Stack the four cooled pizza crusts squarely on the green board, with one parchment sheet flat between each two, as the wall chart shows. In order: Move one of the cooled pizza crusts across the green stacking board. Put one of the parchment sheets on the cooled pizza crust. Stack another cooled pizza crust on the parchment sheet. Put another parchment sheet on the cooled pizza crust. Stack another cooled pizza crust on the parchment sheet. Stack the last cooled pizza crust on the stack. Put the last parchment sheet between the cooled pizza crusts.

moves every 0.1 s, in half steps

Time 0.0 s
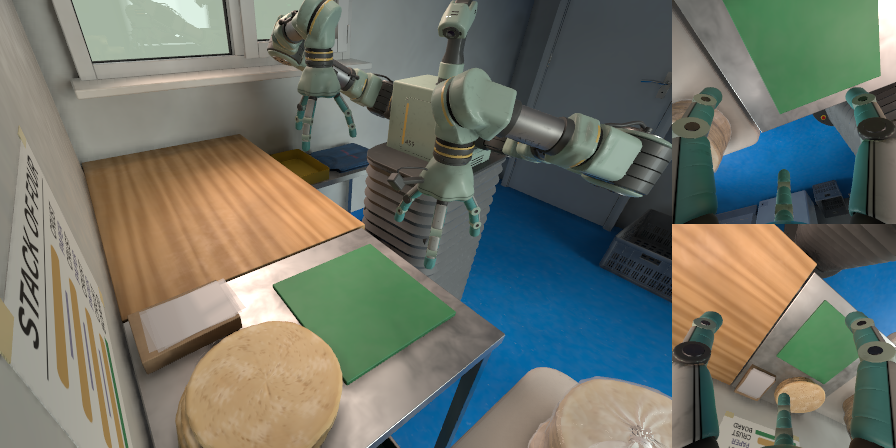C533 R492568449500600500566500425142t500418647i571541647m429541647e469527513 L548590378500600500434500575142t500582647i571459647m429459647e615550375

R500498504 L500496504
B500504499
B502515496
L503498501 B503529493
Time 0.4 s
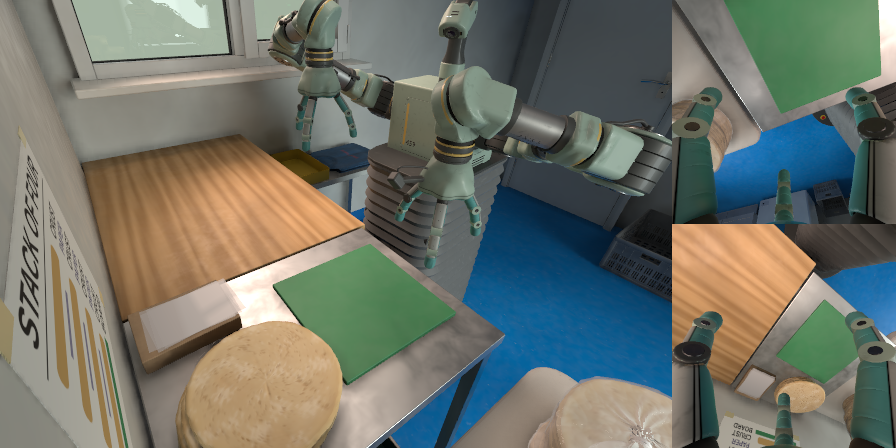C533 R493568449501600500565499424142t500418647i571541647m429541647e470527512 L548589377500600500435500576142t500582647i571459647m429459647e616550373

B505542489
R512498487 B506551487
B507556486
B506555487
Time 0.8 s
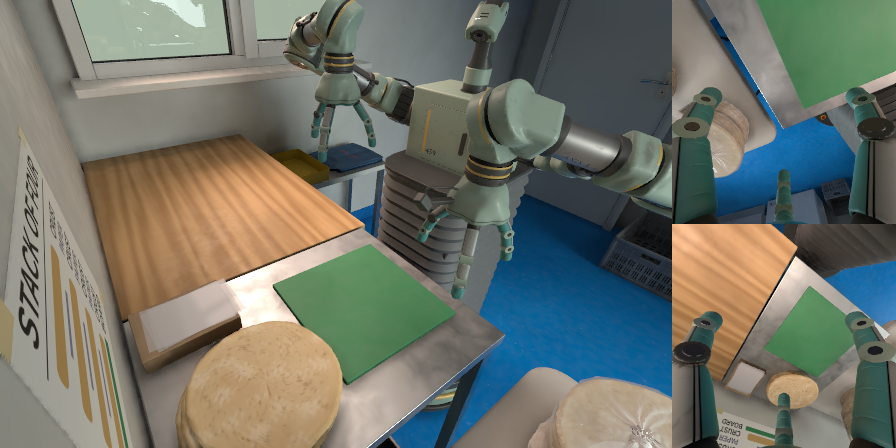C533 R504568432500600501562500422142t500418647i571541647m429541647e482527499 L556590359500600501437499578142t500582647i571459647m429459647e622551356

B506550488
B505540490
B503527493
hold
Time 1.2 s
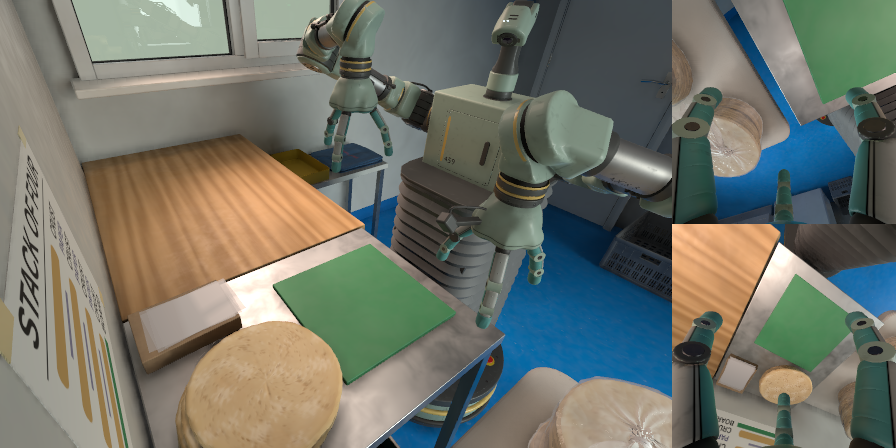C533 R510568422500600501560500420142t500418647i571541647m429541647e491527489 L561590347500600501439499579142t500582647i571459647m429459647e627550341

hold
hold
hold
hold
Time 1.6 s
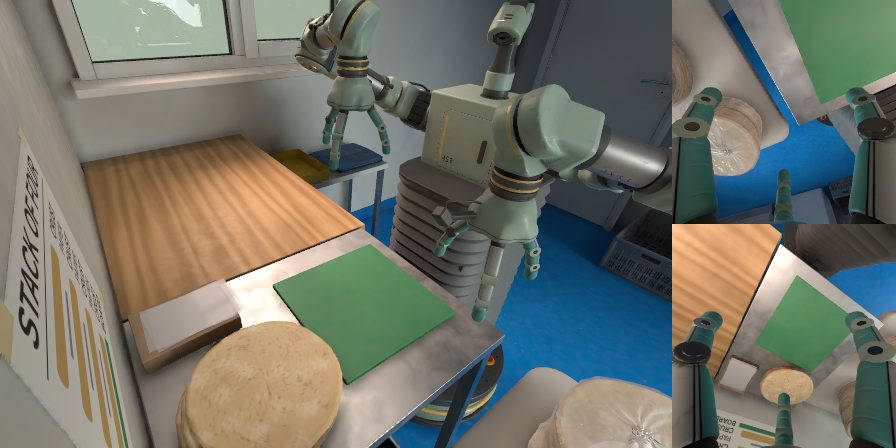C533 R509568424501600500560500420142t500418647i571541647m429541647e491527489 L560589350500600500439500580142t500582647i571459647m429459647e627550341

hold
hold
hold
hold
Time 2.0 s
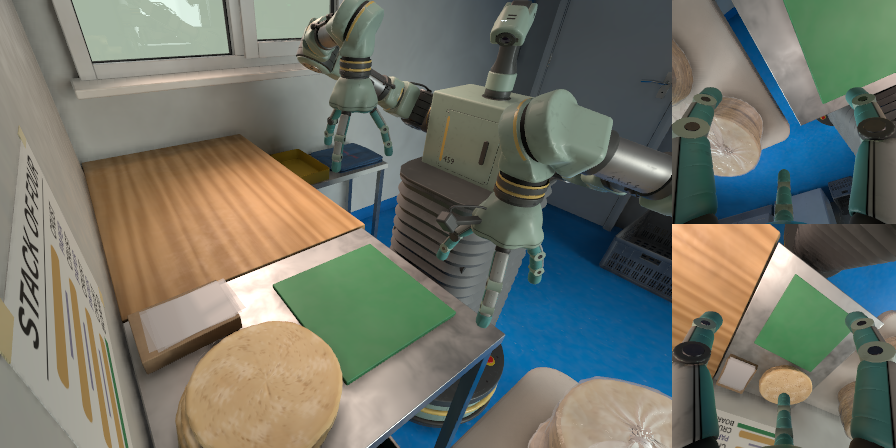C533 R510568423500600500560500420142t500418647i571541647m429541647e491527488 L560590348500600500439500579142t500582647i571459647m429459647e628550340

hold
hold
L503498501
hold
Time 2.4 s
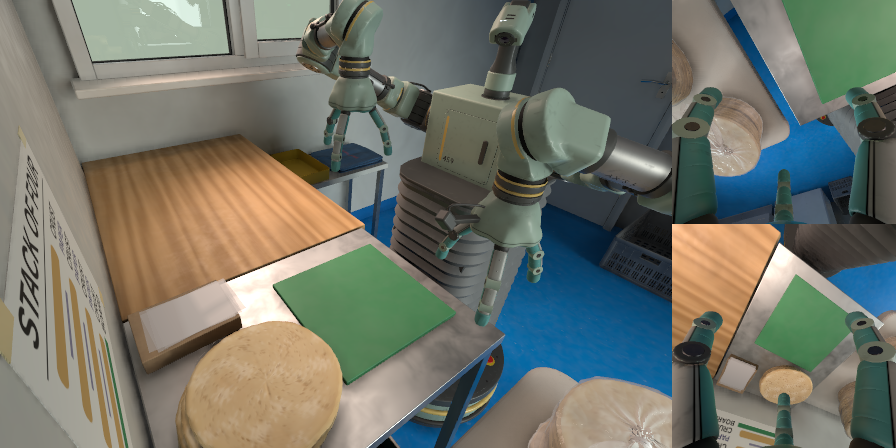C533 R510568423500600500560500420142t500418647i571541647m429541647e491527488 L560590348500600500439500579142t500582647i571459647m429459647e627550340

hold
hold
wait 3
R472506530493486490500t500504500i497498500m503498500 L547498501516492510500t500496500i496502500m504502500
R445514559484474481500t500512500i490494500m510494500 L597496501531482522500t500488500i489506500m511506500
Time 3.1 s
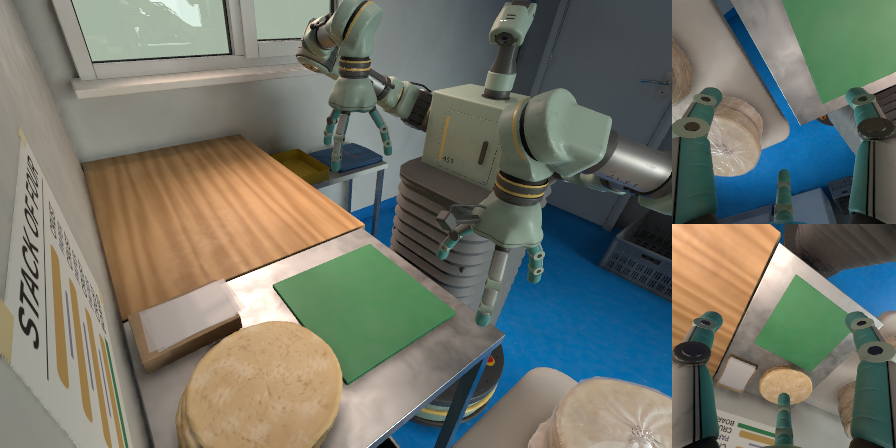C533 R509568424501600500562499421142t500419647i570540647m430540647e490528489 L561590349499600502439498579142t500581647i570459647m430459647e629551340

R420524587476464474500i490494500m510494500 L631490504543474532500t500488500i490506500m510506500
R422528595470460477500t500510499i491495499m509495499 L631480515543472537500t500490500i491506500m509506500
R425532600468458480500t500507499i491495499m509495499 L614468526540472540500t500493500i491506500m509506500
R428534601466458486500t500506500i490495500m510495500 L593456534538472541500t500495500i490506500m510506500
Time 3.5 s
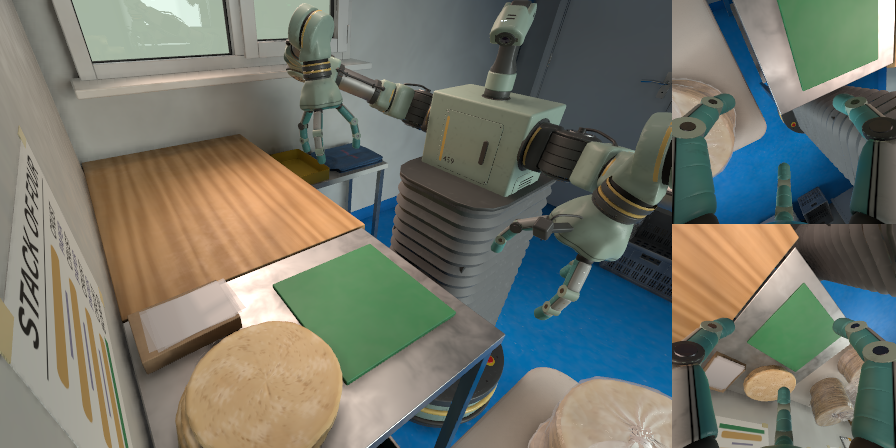C533 R496573438517597486576478440117t500433646i558533647m442533647e481540513 L583588350476594525431465564118t500567647i558467647m442467647e660562343

R432536601466460490500t500505500i489494500m511494500 L564442539538472541500t500495500i490505500m510505500
R440536599465460497500t500506500i489494500m511494500 L538432544541474542500t500494500i490505500m510505500
R450534597463462503500t500507500i490494500m510494500 L513422543543474541500t500493500i490505500m510505500
R458532595463462507500t500508500i490494500m510494500 L495416543545474540500t500492500i490506500m510506500
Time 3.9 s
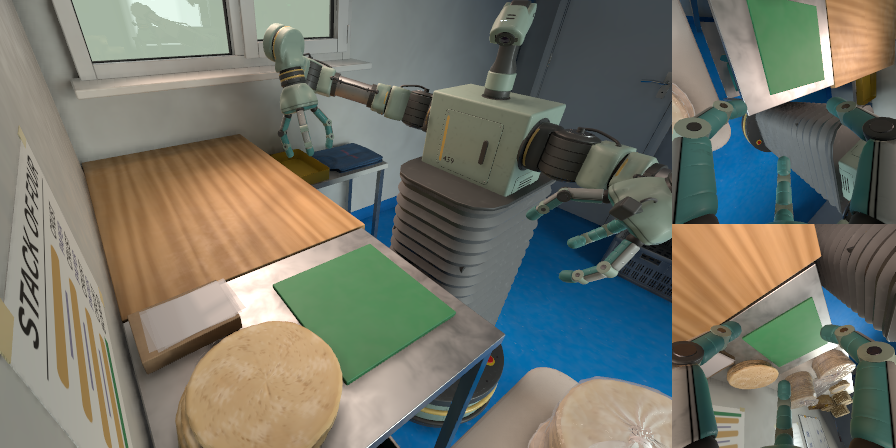C533 R485579455526592470587465466093t500440646i545526646m455526646e480552537 L591577358449576539435436541095t500560647i546473647m454473647e680566351

R466528589464462513500t500509500i490494500m510494500 L480408537547476539500t500492500i496502500m504502500
R472524583464462518500t500509500i490494500m510494500 L471404532548476538500t500491500i496503500m504503500
R479518573466464521500t500509500i490494500m510494500 L464400522552478537500t500491500i497502500m503502500
R484516566467464523500t500511500i490494500m510494500 L462398514555480535500t500491500
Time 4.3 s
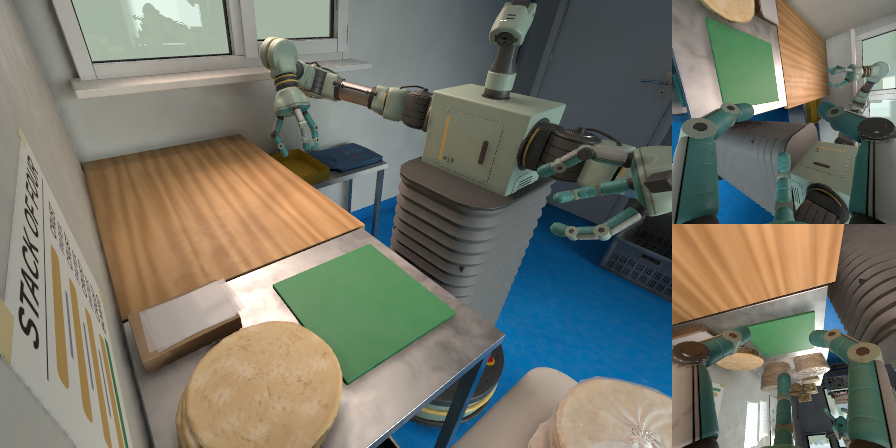C533 R480584469526586457595469494069t500451646i534520647m466520647e485561556 L586560364428550548448415510078t500550647i540477647m460477647e685566355

R487510555466466526500t500512500i490494500m510494500 L460398504558482531500t500499499i494503499m506503499
R491506549467466528500t500512500i490494500m510494500 L461400497559482529500t500497500i499500500m501500500
R495502538468468530500t500512500i490494500m510494500 L461402488560482526500
R496498533469468531500t500512500i494496500m506496500 L462406481560484526500i502499500m498499500
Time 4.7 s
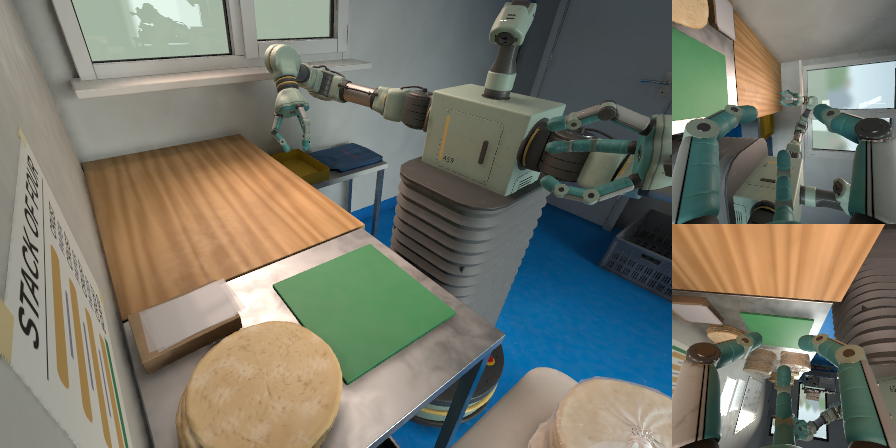C533 R478586477522580445597486519041t500465646i522513647m478513647e493565569 L578541364416518551465410474071t500545647i537478647m463478647e684566354

R499494525470468533500t500512500i495497500m505497500 L462410474563486522500t500499500
R500490518468470534500t500512500i496498500m504498500 L463414467564486520500
R502484508468470534500t500502499i495497498m505497498 L463420458564488517500
R501482502468472534500t500502500i498499500m502499500 L464426451564488517500
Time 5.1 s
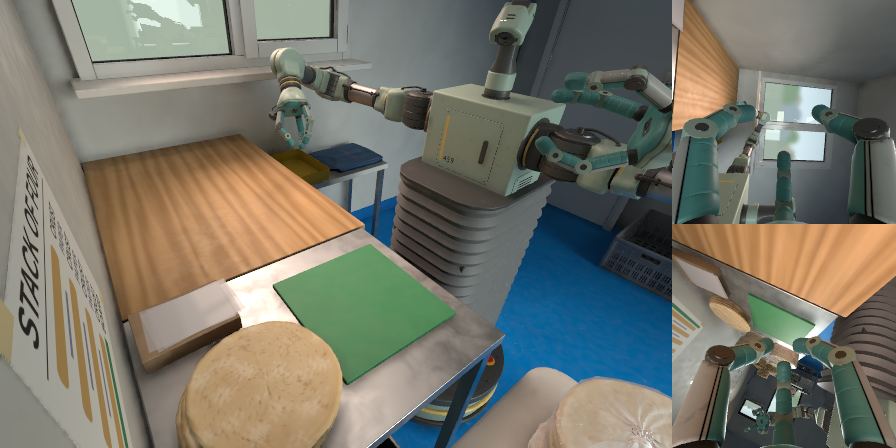C533 R477584480518573434592511537024t500478646i517510647m483510647e499567576 L571525358411489545478423440072t500544647i538478647m462478647e681566352

R502478495466474535500t500502499i497499499m503499499 L464434446565490514500
R502476490464476536500t500506499i495497498m505497498 L463442440564490513500
R502470486464478536500t500499500i500500501m500500501 L462450436565492510500
R499466480464480536500t500502500i497498499m503498499 L461458435566492507500e466496486
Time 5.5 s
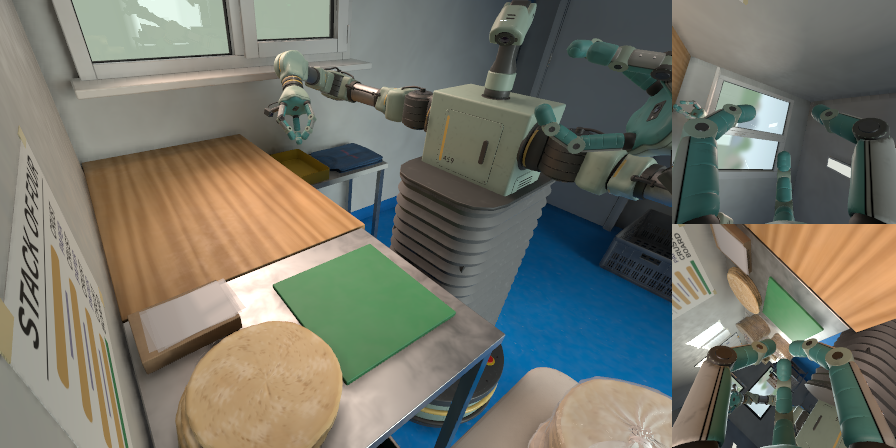C533 R477580478515562423580538546016t500481646i513508645m487508645e503568581 L564515347411468532487451414072t500544647i538478647m462478647e675567349

R498462474462482537500t500500501i504502501m496502501 L459466431568492506500
R496460470461484538500 L456476430567492504500
R495456467460488536500i503502501m497502501 L453486428567494504500
R493452463458490537500 L450496427566494503500
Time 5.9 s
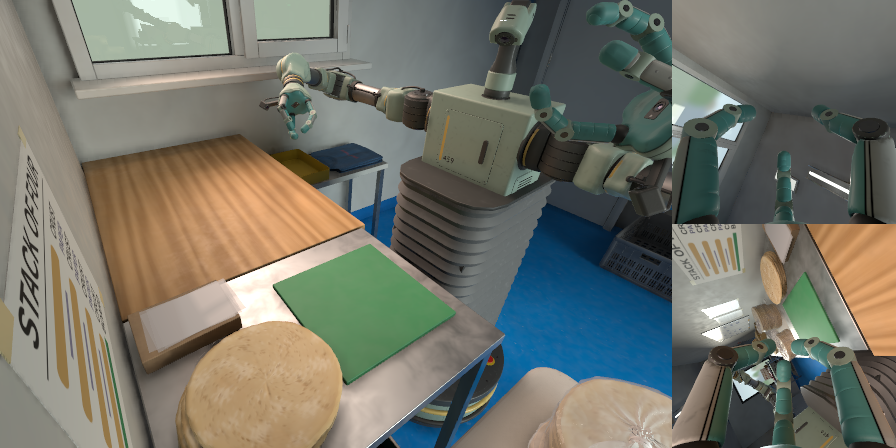C533 R476573473511546412564564541021t500481646i516509646m484509646e504568582 L556510334411456512492489401072t500544647i538478647m462478647e669566346

R488448459457494535500 L448506428567494500500
R484446459454498534500 L445514431566494498500
R479444457453504532500 L443524435567494496500
R471444456453510530500 L439534436567496496500
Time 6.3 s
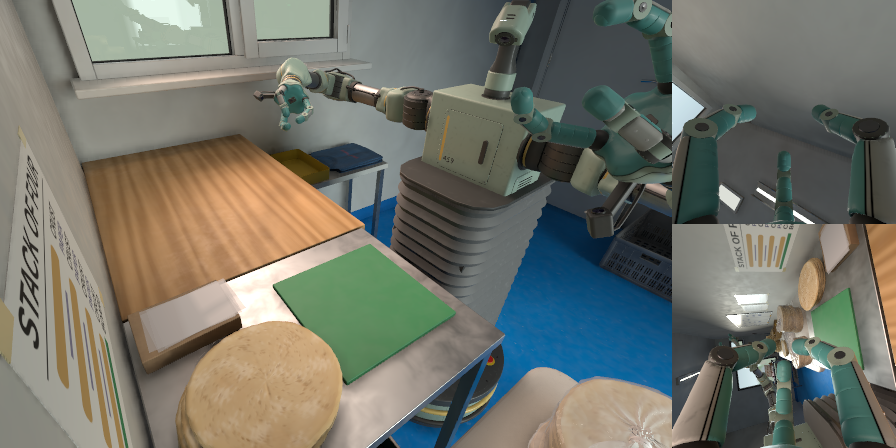C533 R473564465506523403548585523022t500481646i516510647m484510647e503568582 L546512321411456492495529405072t500544647i538478647m462478647e661568342

R464444455453516526500 L436542443566496494500
R453446456453522523500 L433552446565494492500
R443452457456528520500 L430562454566494489500
R434460457461536515500 L429568462565494487500
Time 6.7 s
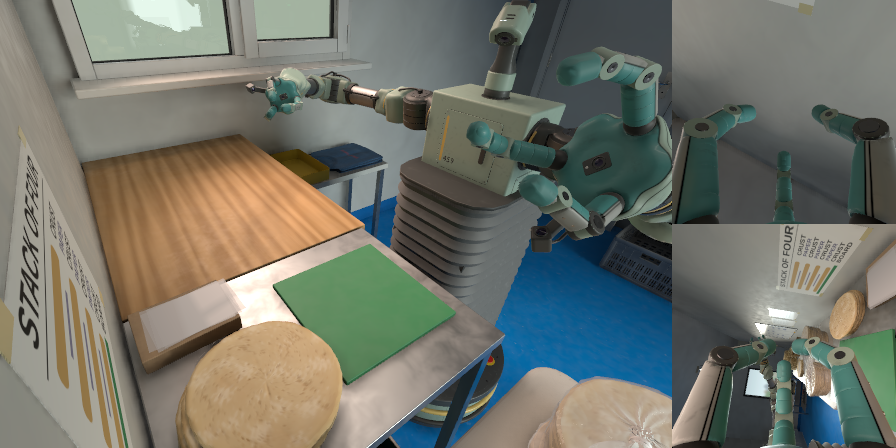C533 R465554457493495400535594493022t500481646i516510647m484510647e500571578 L534521310409468474499565424072t500544647i538478647m462478647e650570340

R422476456466542508500 L428578471564494486500
R418492456472548503500 L427584479565494483500
R412516454480552496500e455550433 L428592489564492481500
R415538451488554490500e454548422 L428596498563492478500
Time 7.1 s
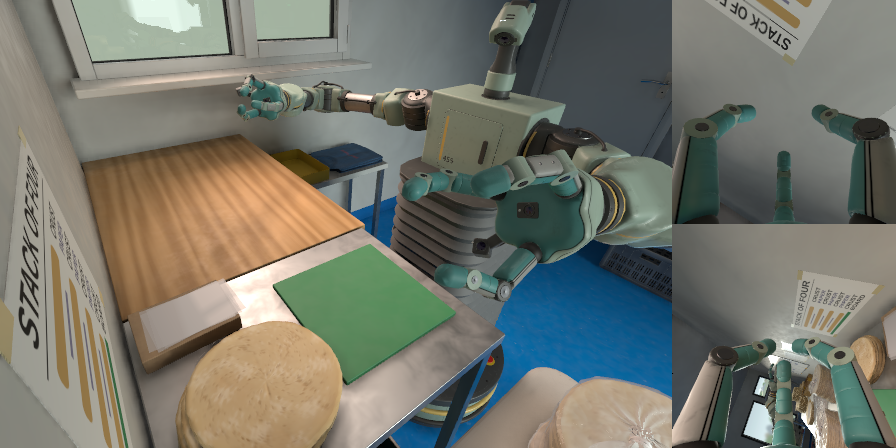C533 R450551449468478408526591469022t500481646i516510647m484510647e493577569 L521537305408489462509589455072t500544647i538478647m462478647e639571338

R422564447501552484500 L428604512562490476500
R433584442511550481500 L430608521560490472500
R450598440521546480500 L435612535559490470500
R467608438530540479500 L437614545557490467500
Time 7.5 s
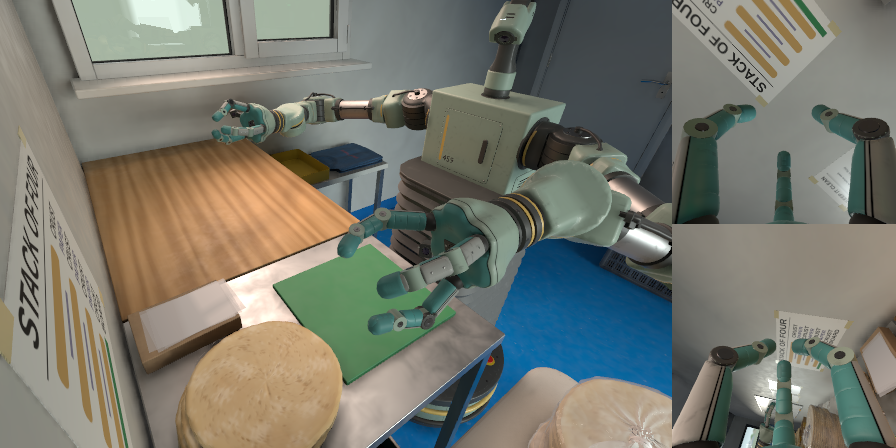C533 R436565440440486421525590465022t500481646i516510647m484510647e485583555 L508557308411519458525596490072t500544647i538478647m462478647e626571338

R488614436538534479500 L444616557555488463500
R504616437544528480500 L449616568551488459500
R522614437547522483500 L458614581547486456500
R533610441550516484500 L465612591545486451500
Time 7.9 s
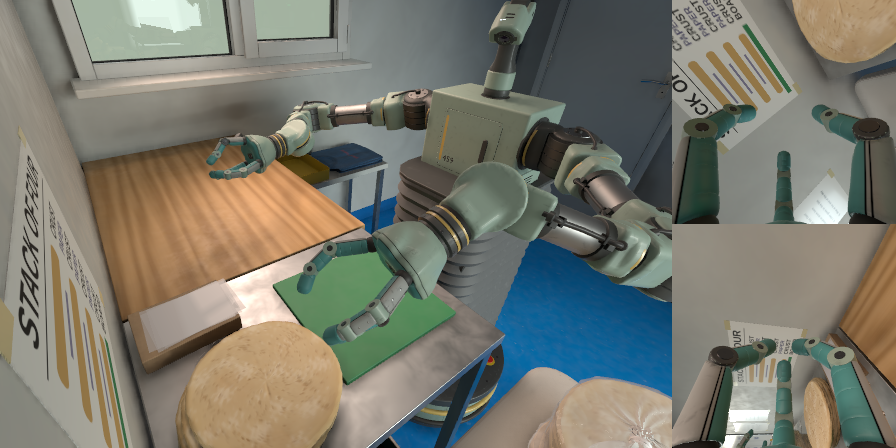C533 R435587429427512433532593482022t500481646i516510647m484510647e480586539 L499579319422551463546586522072t500544647i538478647m462478647e612570340

R547602445554510487500 L475608602541484448500
R555596448555506488500e485496403 L485600608535484445500e400470537
R564586453556500492500 L496592616529484441500e399466544
R565574456554498496500 L504584612521486443500
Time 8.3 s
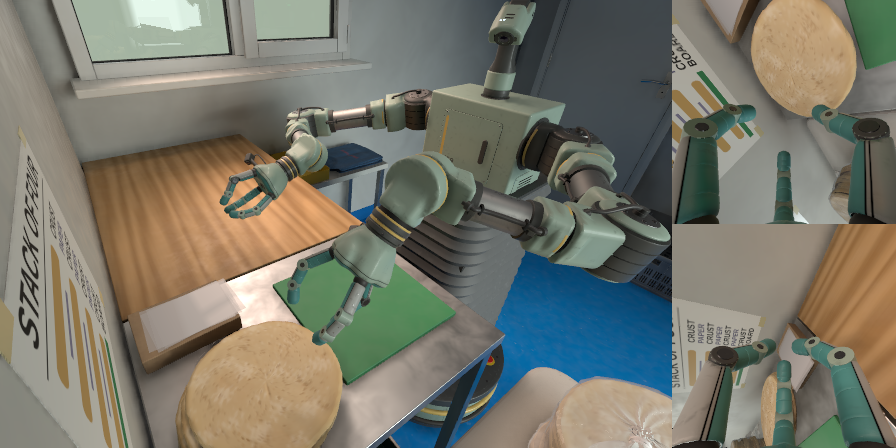C533 R443605420426537444538592511022t500481646i516510647m484510647e477586523 L496599337447580472566560545072t500544647i538478647m462478647e596566346

R548546471538496499500 L506586580513492458500
R527520487520498499500 L504590540
L505588511503498492500
L504572503
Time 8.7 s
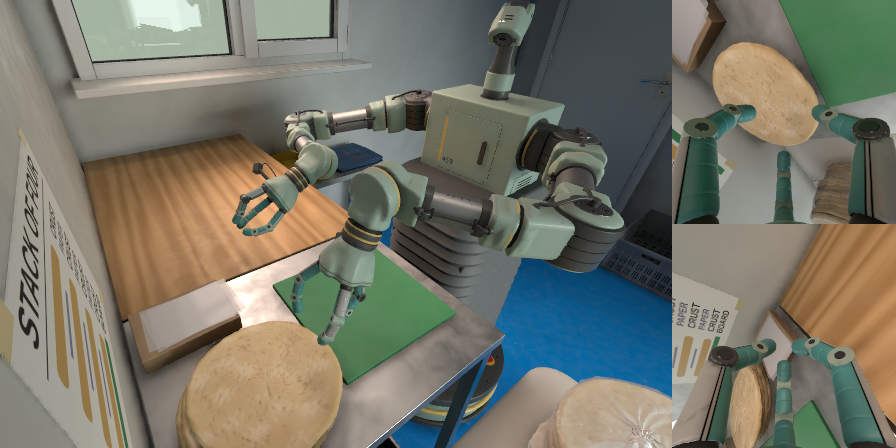C533 R449612416427547450538588527022t500481646i516510647m484510647e477586514 L497615347464590475574544550072t500544647i538478647m462478647e588568350

L504544500
L503520501
hold
hold
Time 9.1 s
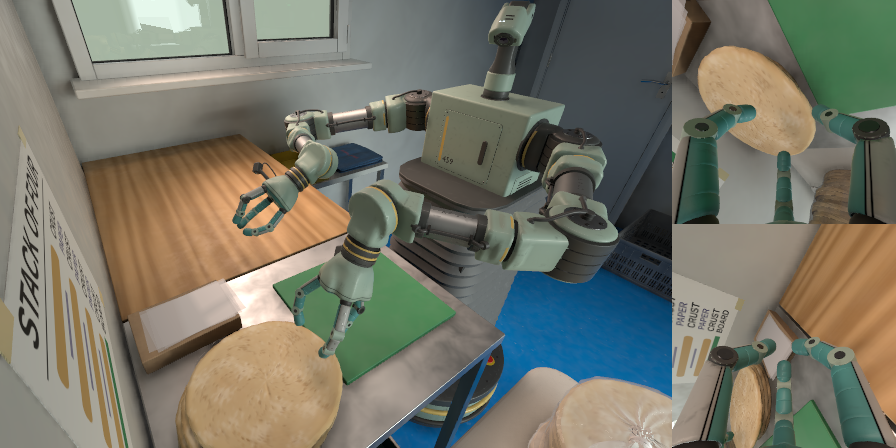C533 R449612416427547450539588527022t500481646i516510647m484510647e477586514 L497621347464590475574544551072t500544647i538478647m462478647e588572350

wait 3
L503496501
R504496503 L504494500
hold
hold
R504496500
hold
hold
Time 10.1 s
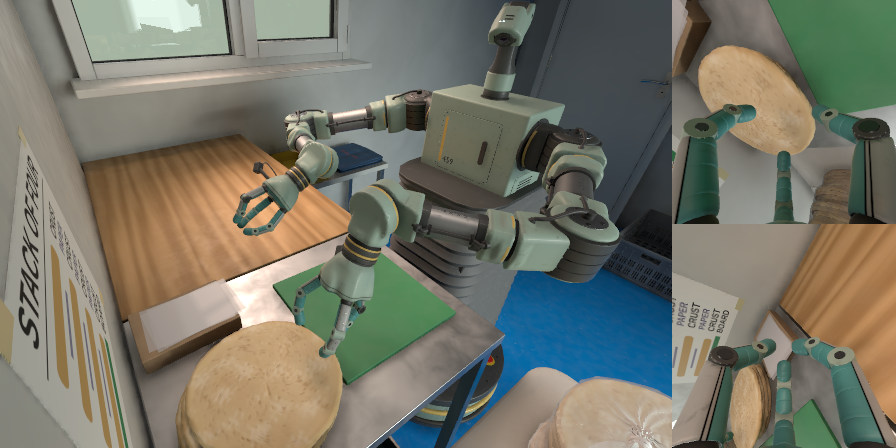C533 R449612416427547450539588527022t500481646i516510647m484510647e477586514 L497620347464590475574544551072t500544647i538478647m462478647e588572350

L499518503503500496500
L496538504504500496500
L493546504
L490534498
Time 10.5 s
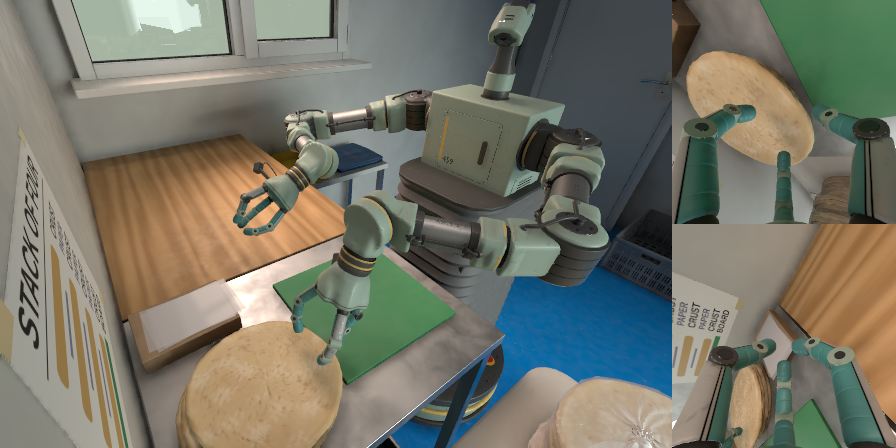C533 R449612416427547450539588527022t500481646i516510647m484510647e477586514 L496626347466591477575541552072t500544647i538478647m462478647e587574351

L479516488
L467502479498500501500
L462496472497500504500
L462494474496500504500
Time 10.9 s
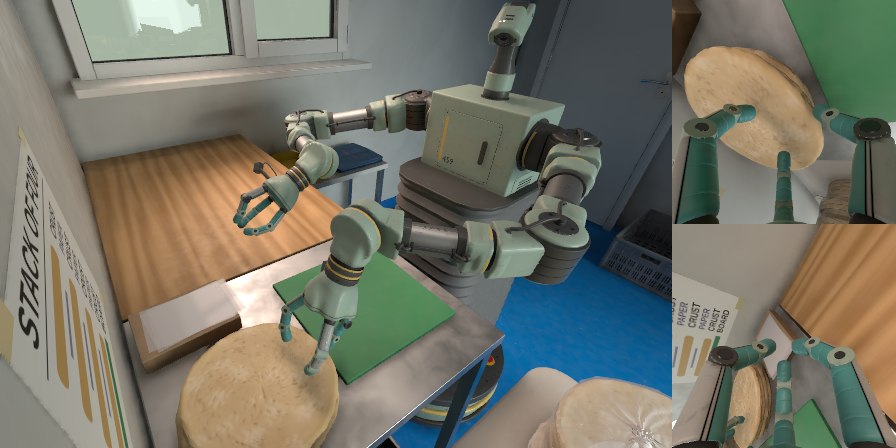C533 R449612416427547450539588527022t500481646i516510647m484510647e477586514 L491628344466591476575542551073t500545647i538478647m462478647e582576354

L465496475
L466496477496500504500
L466496477
L466496477496500506500t500498499
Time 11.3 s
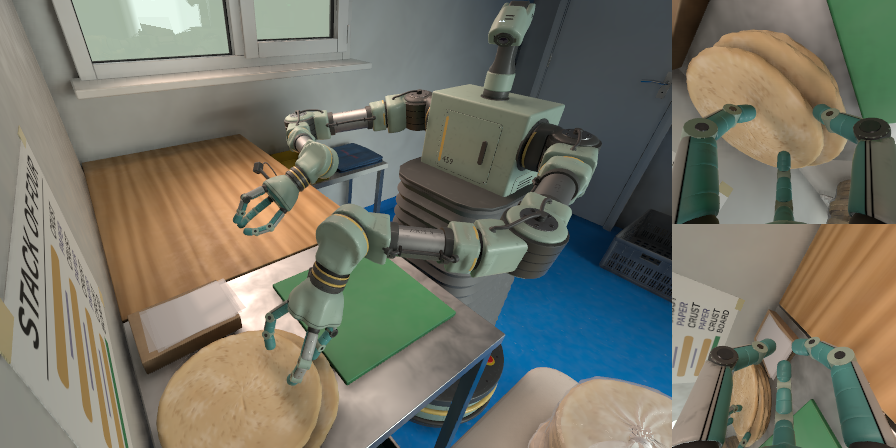C533 R449612416427547450539588527022t500481646i516510647m484510647e477586514 L484628339464590474574544550073t500545647i538478647m462478647e577577357

L466494477
L470494477495500507500
L481488485489500514500t500498500
L495482494483500524500
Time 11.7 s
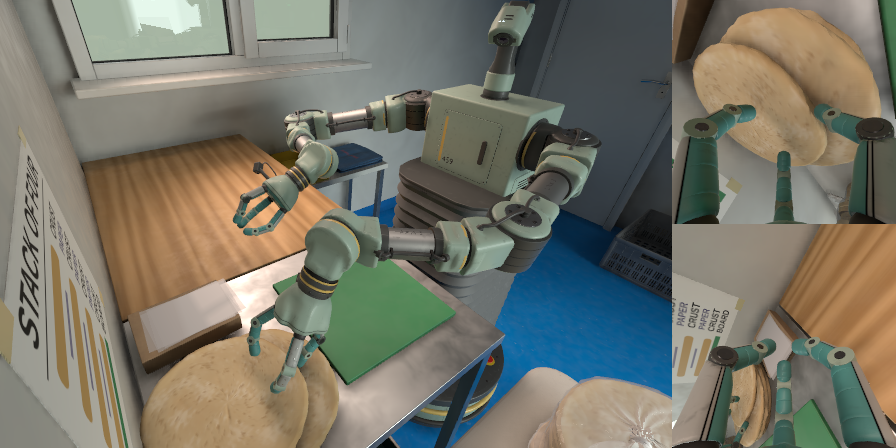C533 R449612416427547450539588527022t500481646i516510647m484510647e477586514 L479627336459587471572550549074t500547646i538478647m462478647e573577361

L504478500477500534500t500495500
R502496499 L505474502475500539500
L505474502473500540500t500493500
L503474501473500540500t500492500e543524474
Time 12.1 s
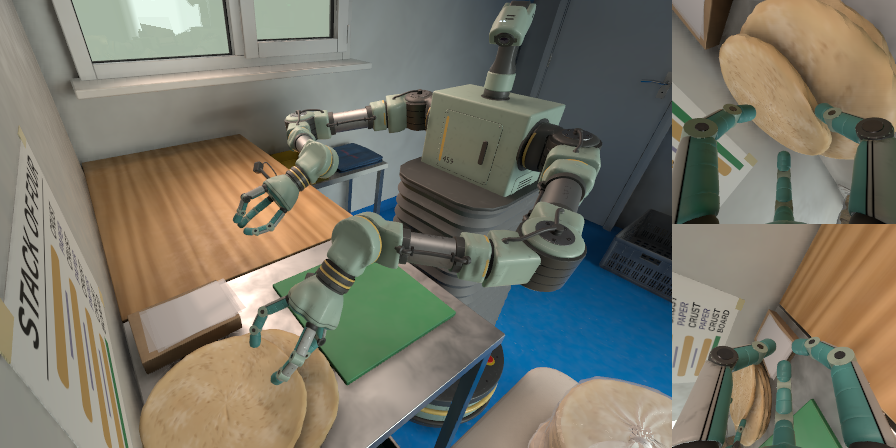C533 R449611416427547450539588527022t500481646i516510647m484510647e477586514 L479622336442571459559570540074t500548647i538478647m462478647e583580354

L503476501473500540500
L501476502473502540500t500491499
L501476502475502539500t500491499
L500478500474500538500t500491499
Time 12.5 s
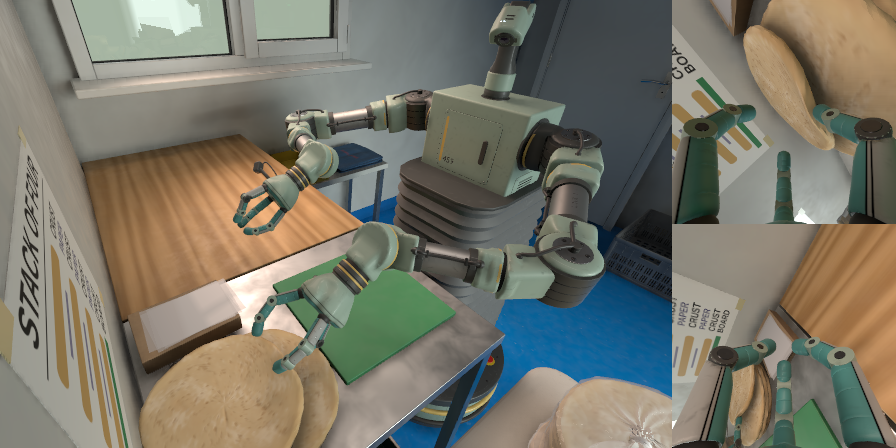C533 R449611416427547450539588527022t500481646i516510647m484510647e477586514 L480618336429550451542586528072t500544646i538478647m462478647e590586350

L499478498477500534500t500492500
L496482497479500530500
L492488493
L488496490493500513500t500499496i496502495m504502495
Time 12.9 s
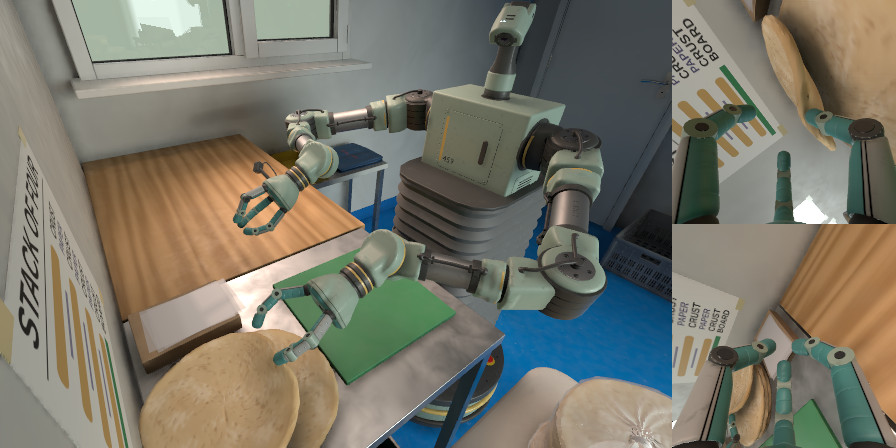C533 R449611416427547450539588527022t500481646i516510647m484510647e477586514 L479615336423535447529594519066t500535645i538478646m462478646e593592350

L485500487t500502495i496503494m504503494
L485502487500500500500t500502494i493504490m507504490
L487502488503500496500t500501495i496502494m504502494
L494502492505500493500t500498495i494504492m506504492
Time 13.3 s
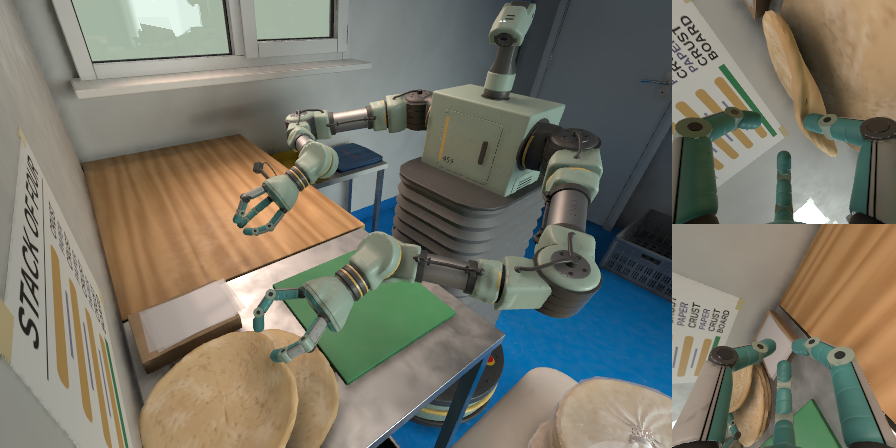C533 R449611416427547450539588527022t500481646i516510647m484510647e477586514 L477615335423536447530593520052t500532635i531482637m469482637e592592351

L498506496506498490500t500494496i496502495m504502495
L499504498508498489500i493504496m507504496e486476503
L500502500509498487500t500497501i490505499m509505499
L502500499512500483500t500498502i489506500m511506500
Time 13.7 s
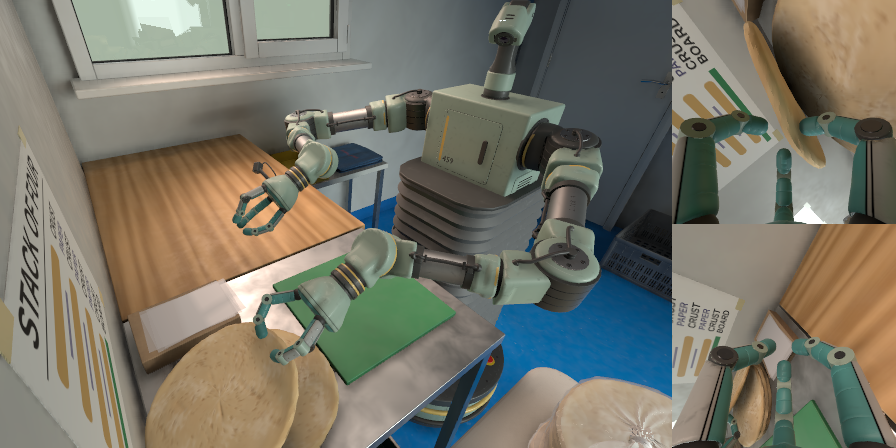C533 R449612416427547450539588527022t500481646i516510647m484510647e477586514 L476617334426544449536590525036t500527632i522487633m478487633e590588351

L506500504513500482500t500496501i490506500m510506500
L509496504513500482500t500502500i495503500m505503500
L507494505t500496500i495503500m505503500
L506492504t500495500i495503500m505503500
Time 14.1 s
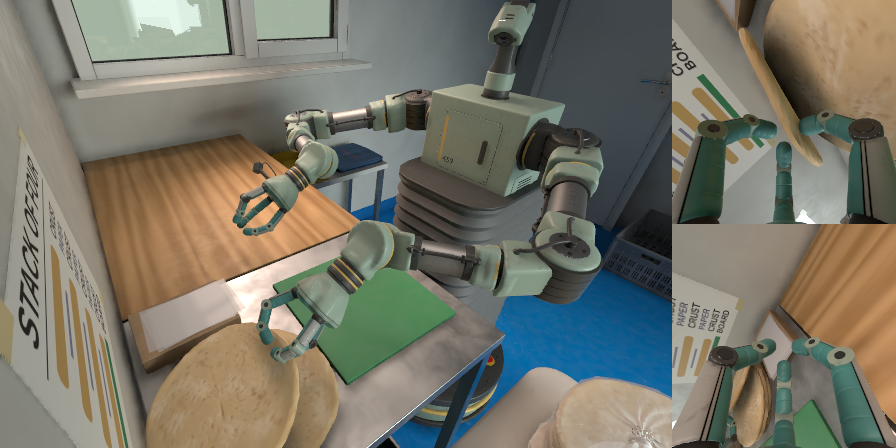C533 R449612416427547450539588527022t500481646i516510647m484510647e477586514 L477617335431554452544584530023t500525633i514492633m485492633e588583351

hold
Lt500494499i495503499m505503499
Lt500494499i495503500m505503500
Lt500494499m505503500
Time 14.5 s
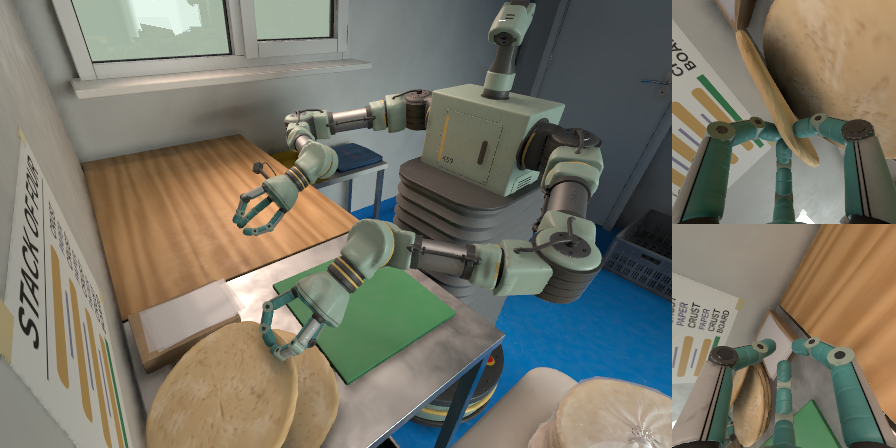C533 R449612416427547450539588527022t500481646i516510647m484510647e477586514 L478617335431554452545584530011t500519634i509494633m490494633e588583351

Lt500494499i495503500m505503500
Lt500499499i495503499m506504499
Lt500499498i494504498m502502498
L503492501501500497500i494504498
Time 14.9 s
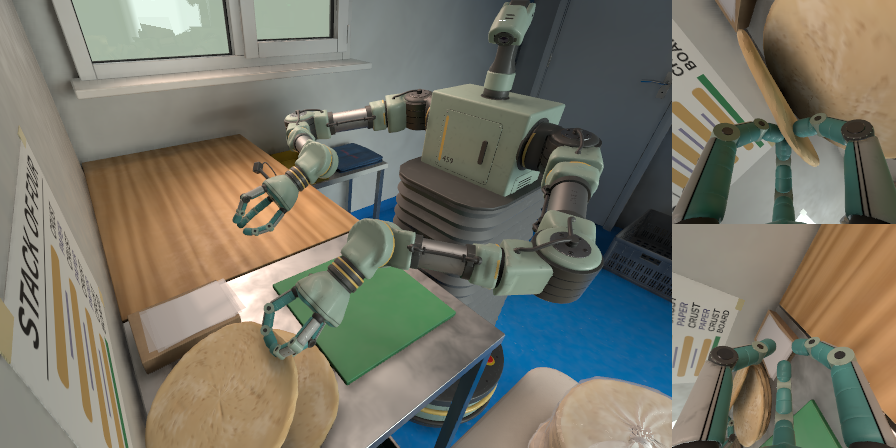C533 R449612416427547450539588527022t500481646i516510647m484510647e477586514 L478616335431554452545584530007t500520634i506496634m493496634e588583351

L505470506506500490500i494504498
L511442513510500484500t500494497i496503496m505503496
L515410521513500482500t500487493i488508488m514508489
L520390526514500479500t500482488i481512480m520511482
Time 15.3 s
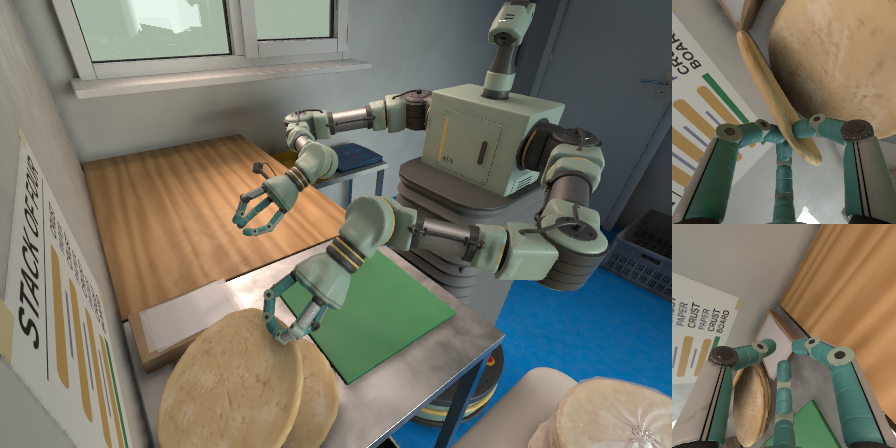C533 R449612416427547450539588527022t500481646i516510647m484510647e477586514 L479607337436562455552578535004t500518633i504497633m494497632e587576351

L521380528514500479500t500481487i479512478m521512479e481406512
L522380527514500479500e479402517
L523384529513500480500m521511480
L523392529513502482500t500483488
